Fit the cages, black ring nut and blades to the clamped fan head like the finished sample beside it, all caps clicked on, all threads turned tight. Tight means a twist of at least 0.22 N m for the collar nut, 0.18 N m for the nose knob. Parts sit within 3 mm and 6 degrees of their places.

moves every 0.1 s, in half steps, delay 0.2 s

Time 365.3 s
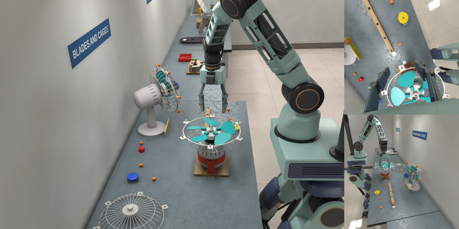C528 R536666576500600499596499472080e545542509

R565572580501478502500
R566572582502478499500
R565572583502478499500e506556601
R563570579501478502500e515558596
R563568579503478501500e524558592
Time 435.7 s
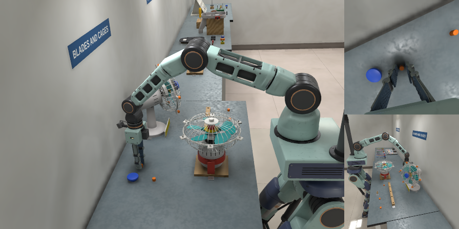C528 R451709545500600500528500596014e515585518

R500496500
R500476500
R505454497500498500500
R528436488500490500500
R551426480499480498500
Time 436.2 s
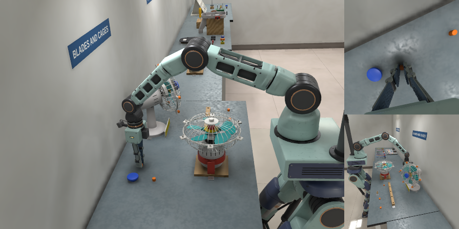C528 R451706545500600500528500596014e516581518

R565412473499474498500
R575408470501472497500
R580406470501472497500
R578406468499472498500
R578408468498470497500
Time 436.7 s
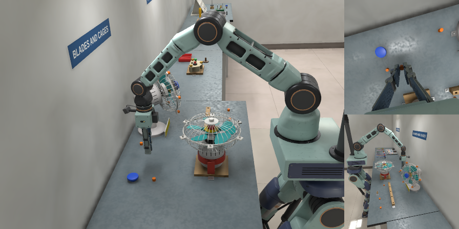C528 R467684538499600501508499600014e532554513

R581406468500470496500
R580406470500470496500
R577410469499470498500
R570440473499470498500
R557476478500470496500
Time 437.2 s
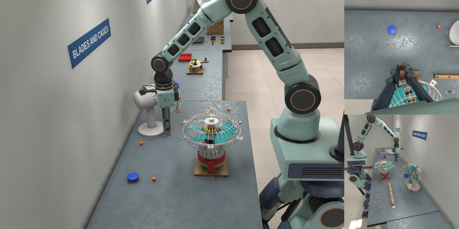C528 R488658530499600500480499598014e558534507

R530516487500478496500
R510538497
R501532502
hold
hold
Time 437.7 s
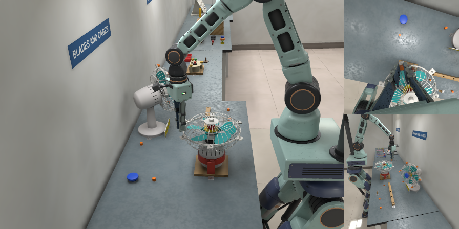C528 R498658526501600500463500593014e562532506

hold
R502506499
R503512498
R503518498
R500520500
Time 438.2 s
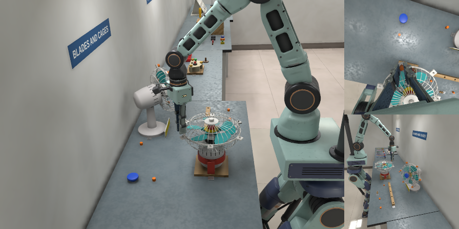C528 R498659526500600500463500593014e561532506

R500514500
hold
hold
hold
R502508499
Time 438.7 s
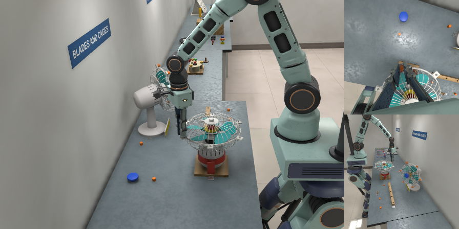C528 R498663526500600500463500593014e560533506

R502516499
R500522500
R500528500
R502528499
hold
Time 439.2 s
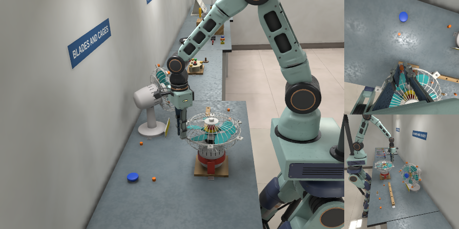C528 R498663526500600500463500593014e559534507

hold
R502524499
hold
hold
R502508499
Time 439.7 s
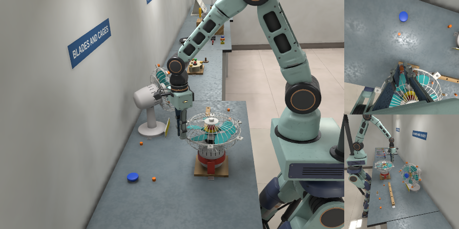C528 R498664526500600501463499593014e559534507

R502496499
R502494499
hold
hold
R502494499500500500512
hold
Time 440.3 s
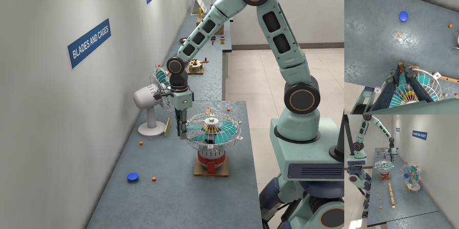C528 R498664526500600500463500593013e559534507

hold
hold
hold
hold
hold
hold
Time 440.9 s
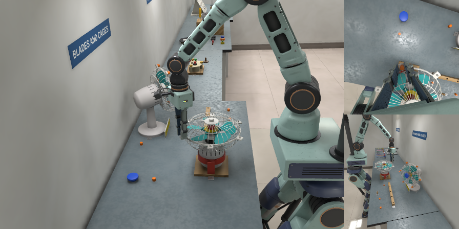C528 R498663526500600500463500593026e560533507

R500486500
R500460500
R495440508501510502514
R484430521502528503500
R468462540502540503500
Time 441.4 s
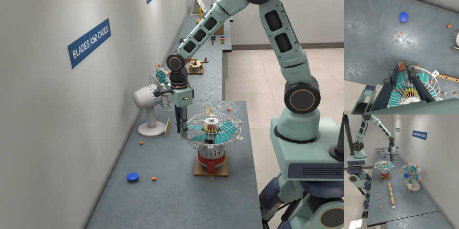C528 R498658526500600500464500593026e564531505

R447520564502544503500
R437568579502544503500
R435580582503542505500
R436576584504542507500e413560533
R435574582502540508500e419566532
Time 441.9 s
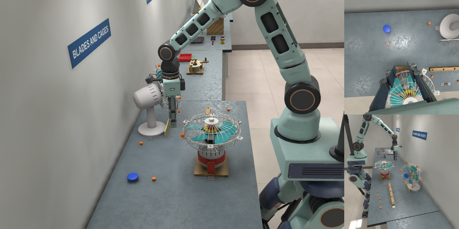C528 R486659541497600503501497600040e550539511

R435576582502540508500e425572537
R434580585502542508500
R434580585503542510500
R436578584503540510500
R438576583502540508500
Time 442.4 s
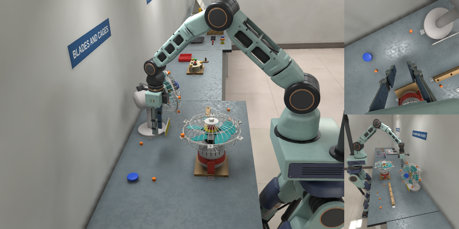C528 R468679563494600506539497592040e530560522

R436576581502540508500
R441570574503536510500
R455554557501528509500
R473532537501518506500
R489514516
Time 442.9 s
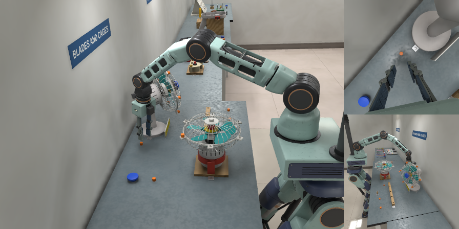C528 R452699584491599510568499573040e519588532

R495504503502502503500
R500502500
hold
R498508501
R497524502
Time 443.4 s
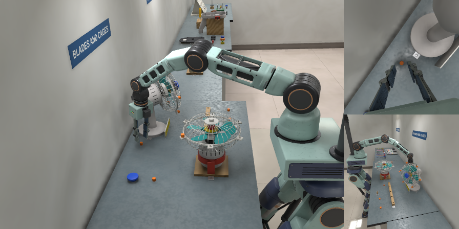C528 R450702587490599511572500569040e518591533

R498536504
R496536505
R498526504500500500460
hold
R500502500
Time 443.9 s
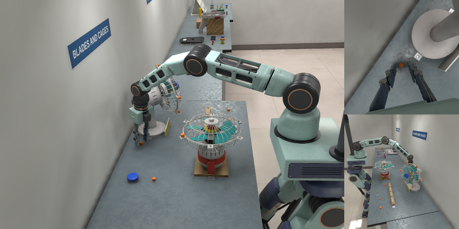C528 R449709588490599511572500569040e517597535

hold
hold
hold
R502488499
R503468498
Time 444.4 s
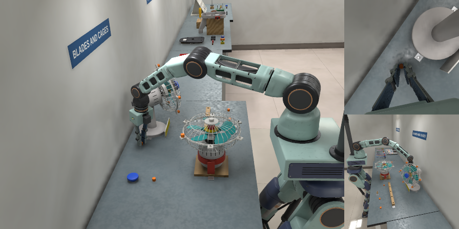C528 R449709588490599511572500569014e517597535

R512452493498516501500
R529450486491546501500
R541452476488570500500
R548452472488582500500
R552452470488584500500
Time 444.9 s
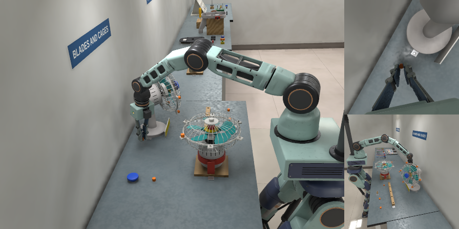C528 R453699586491599509586503551014e519585530

R554452470488586500500
R556452469489588497500
R554452470491586496500
R554450470492588495500
R554450470491588493500
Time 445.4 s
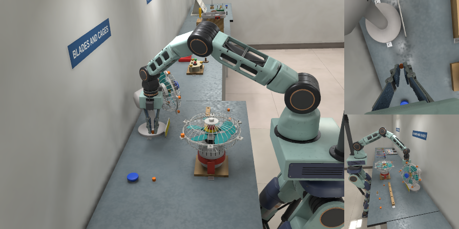C528 R467686578496600504596505473014e522570520

R552452470493586492500
R553452469495588491500
R555452468498588492500
R554452470498586492500
R554450470498588489500
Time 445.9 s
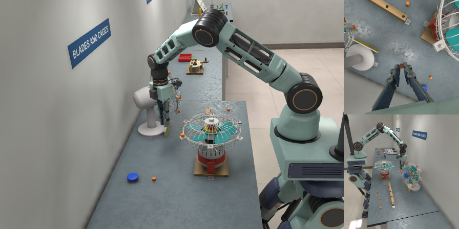C528 R482673570503600499545498411014e526559508

R553452471497586488500e510484457
R553452471499586487500
R553452471502586487500
R546470475502572487500
R529500483501548490500
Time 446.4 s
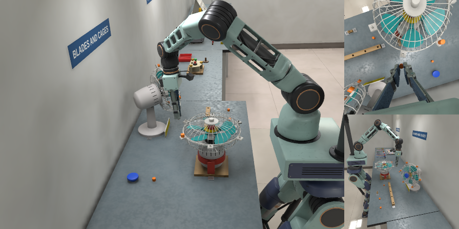C528 R497659562509599493465496406014e531553496

R514516492500524493500
R503512498501508497500
hold
hold
R498504501
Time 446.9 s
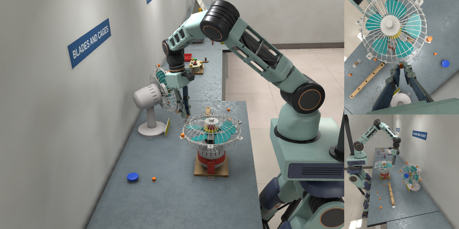C528 R502659558512599491438500422014e530553494

R496508500
R496514500
R497518499
R500514500
hold
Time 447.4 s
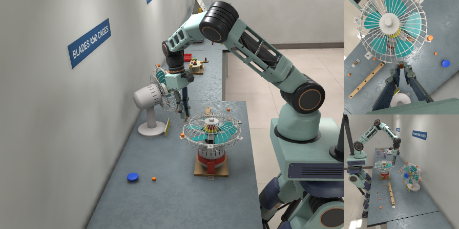C528 R502661558512599491438500421014e529555494

hold
hold
R501508502
R501516502
R501522502
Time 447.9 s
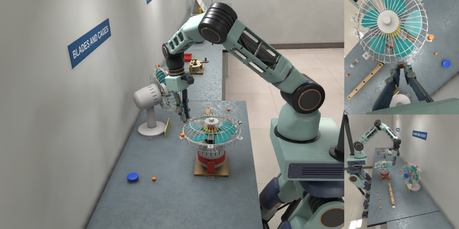C528 R502663558512599491438500421014e529555495

R501528502
R501528502
hold
hold
hold
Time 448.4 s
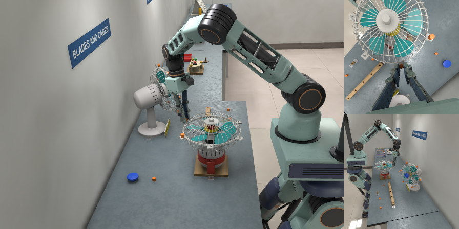C528 R501664558511599490438499421014e528556495

R503508501
R503498501
R503496501
hold
hold
R501496502500500500512
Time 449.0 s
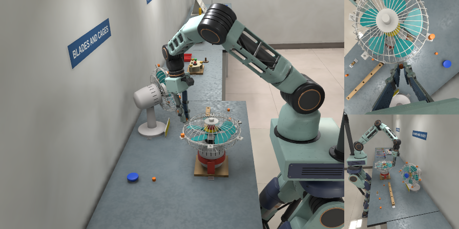C528 R501664558511599491438500421013e528556495

hold
hold
hold
R500484500
R500458500
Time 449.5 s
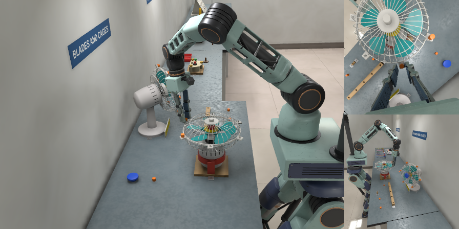C528 R502663559511599491438500421026e529555495

R509454516501486502514
R528474544500464504500
R545500576499448505500
R556528595499442505500
R560546602500440504500
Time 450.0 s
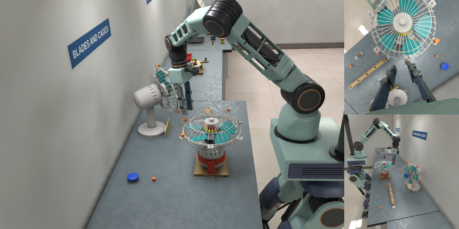C528 R507656567510599493458498409040e533551500

R564552604503440505500
R562550605503440505500
R564550604502440503500
R563550607502440503500
R563550607504440502500
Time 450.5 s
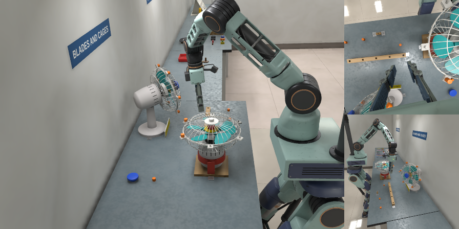C528 R524669596508600499513498401040e535555523

R563550607505440501500
R562550605505440501500
R564550604504438500500
R561548603504440500500
R562550605504440500500
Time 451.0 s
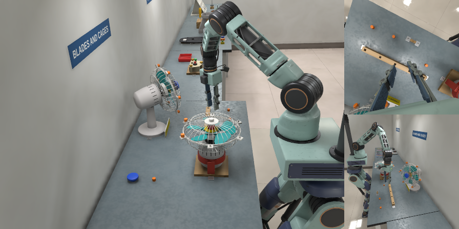C528 R541683625506600505564501423040e544565548

R562550605506442499500
R563550607508440498500
R560548602507442496500
R554542591505448497500
R542532571505460497500
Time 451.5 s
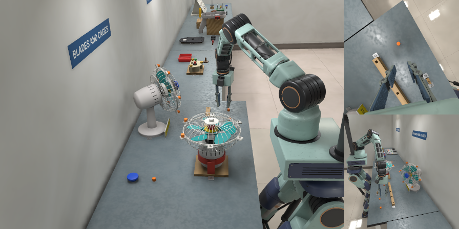C528 R558697653503599512595501469040e560582570

R526520545506474499500
R509510520
hold
hold
hold
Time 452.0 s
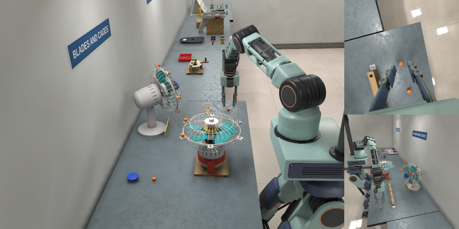C528 R564702664501599515599500489040e568591577

hold
R498516501
R498530501
R499538503
R500532504500500500460
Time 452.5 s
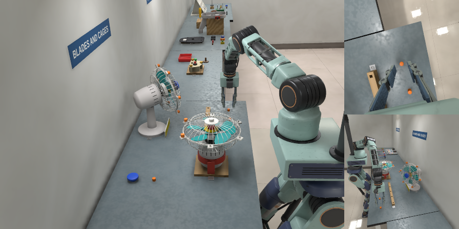C528 R564705664501599515599500489040e567593577

R499520503
hold
hold
hold
hold
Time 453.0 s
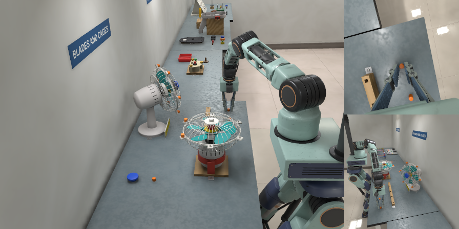C528 R564709665501599515599500489014e568597578

R500496500
R499478498
R496458489499494498500
R487448461495466496500
R478448434492436491500e488420468
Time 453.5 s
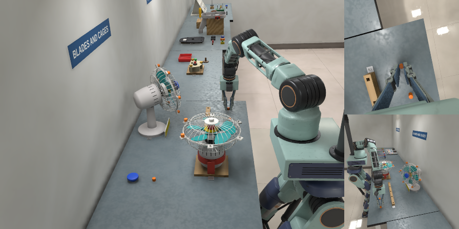C528 R563705664501599515600500490014e567592577

R472450417491418489500e489414462
R469452407489412490500e499414459
R468450405489410493500e508418458
R467450404487408494500
R468450405487410494500
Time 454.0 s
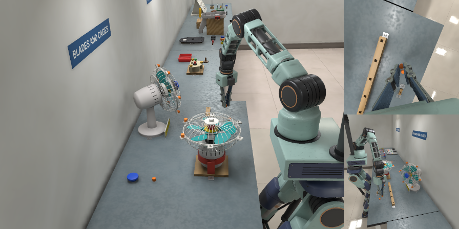C528 R556691642500600509580494559014e566569566

R468450405488410495500
R468452405490410499500
R468452405490410499500
R468450405491410501500
R468450405489410502500
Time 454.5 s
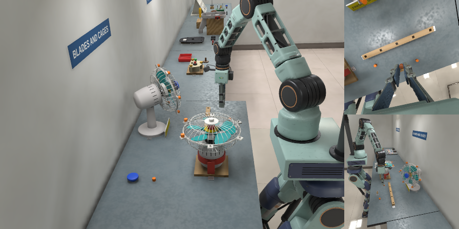C528 R547678616499600501508499600014e572551553

R469452407490410503500
R469452407490412506500
R467450404490410506500
R468450405491410508500
R467452408492412510500
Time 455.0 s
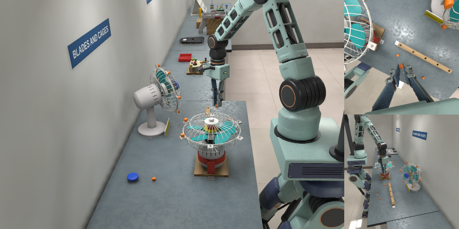C528 R539664590498600492430504571014e579539540

R470458413492418510500
R479484436493440509500
R487512466494466506500
R495518487
R496508498498496501500
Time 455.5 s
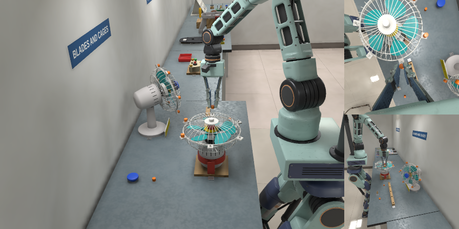C528 R532658571498599486401500516014e583534532

hold
hold
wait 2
R503504501
R504510502
R504516502
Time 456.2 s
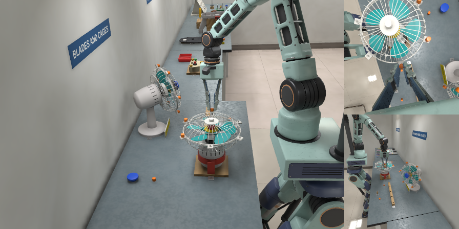C528 R532659570498599485401500514014e582534533

R503520501
R500514500
hold
hold
hold
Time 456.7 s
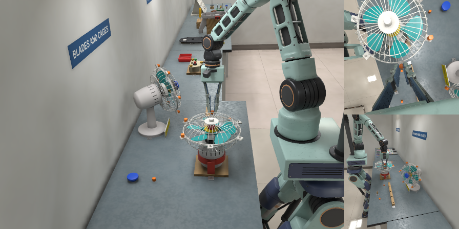C528 R532662571498599485401500514014e582535535

R500508500
R500516500
R500520500
R503524501
R503526501
hold
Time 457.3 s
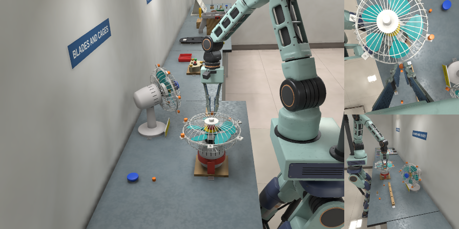C528 R532663571498599485401500514014e581536536

hold
hold
R502508499
R502496499
R502494499
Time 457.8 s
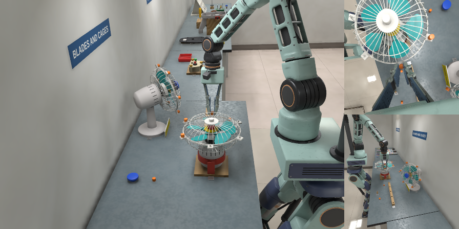C528 R532664571497599485401500514014e581536536

hold
hold
R503492501500500500512
hold
hold
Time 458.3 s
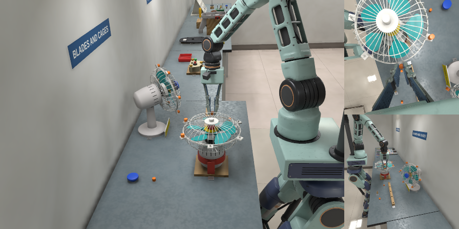C528 R532664571498599485401500514014e582536536

hold
R497502499
hold
R501488502
R503466505500502500500
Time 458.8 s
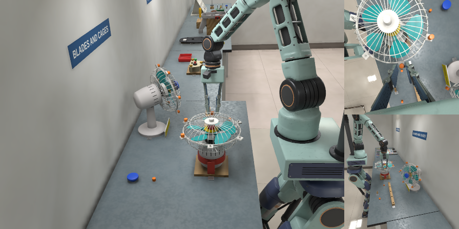C528 R532663571498599485401500514026e582536535

R511474526501520497514
R526514559502552492500
R535548586503576489500
R539562593503582489500
R542564596506584490500
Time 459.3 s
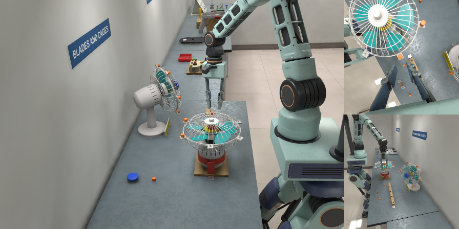C528 R537663582498599487411504546040e581537539

R542564596507582491500
R542566598507584491500
R542566598507584491500
R541564597508584493500
R540564595509584495500
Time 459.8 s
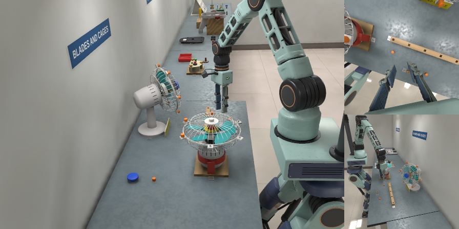C528 R548681609499600492472507596040e575551555

R541564597509584495500
R541564597508582498500
R536558585508574498500
R530544566506558499500
R516526539504534500500
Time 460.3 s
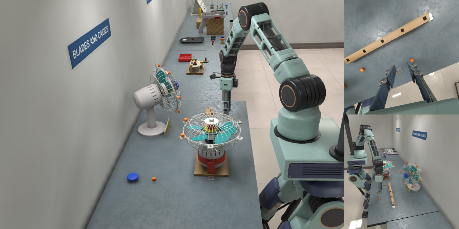C528 R559698634500600498546502589040e571571569

R507510517
R499502503503502501500
hold
hold
R500500500500500500500
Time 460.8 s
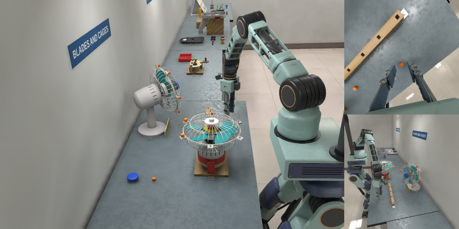C528 R561701639500600500559500581040e571576572

R500504500
R500518500
R499532498
R499536498
R500534500
R500520500
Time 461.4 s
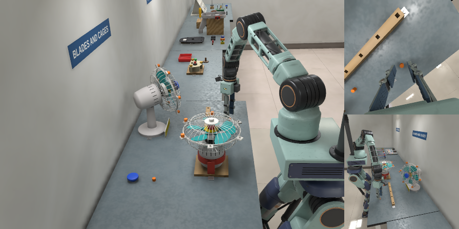C528 R561706639500600500559500581040e570579573

hold
hold
R500498500500500500460
R500500500
hold
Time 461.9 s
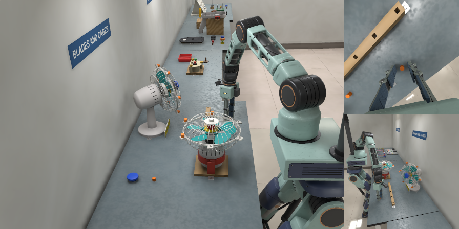C528 R561709639500600500559500581040e570581574

hold
hold
hold
R500496500
R500476500
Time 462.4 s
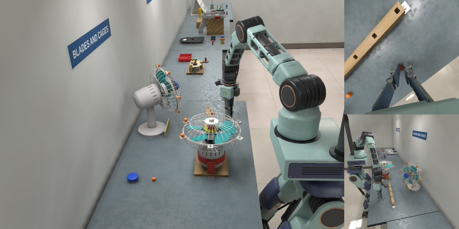C528 R561709639500600500559500581014e570581574

R500454500
R500442500
R500446500
R500466500
hold
